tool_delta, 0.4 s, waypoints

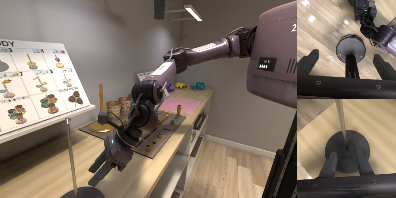R -137 328 341, -63 75 -22, -33 0 94, 38. L 25 -77 285, 0 100 0, -12 0 99, 110. Base. Camera 443, 1 29 96, 100 -4 0

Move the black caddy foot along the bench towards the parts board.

R532499542500501500500 L500500500500500500500 B500500500
